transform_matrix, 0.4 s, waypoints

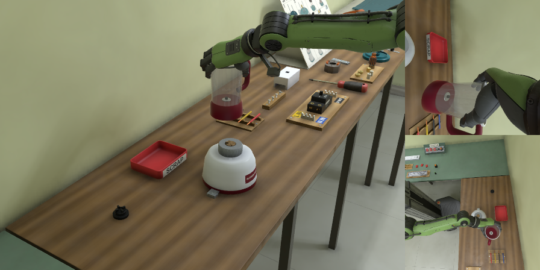R 501 -494 222, 18 -69 -70, 97 26 -1, 75, tips 15 2 125, 21 92 125, 4 92 125, -13 89 122. Base. Camera 219 592 656, 27 -83 -48, -95 -30 0
matrix: -0.187 0.966 0.181 0.501 0.676 0.260 -0.689 -0.494 -0.713 -0.006 -0.701 0.222; gripper: 0.075; thumb: 0.015 0.002 0.125; index: 0.021 0.092 0.125; middle: 0.004 0.092 0.125; ring: -0.013 0.089 0.122
base: 0.000 0.000 0.000

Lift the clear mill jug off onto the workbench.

matrix: -0.164 0.972 0.168 0.506 0.677 0.235 -0.697 -0.509 -0.717 0.000 -0.697 0.220; gripper: 0.061; thumb: 0.017 0.061 0.110; index: 0.020 0.053 0.119; middle: 0.004 0.072 0.122; ring: -0.013 0.080 0.122
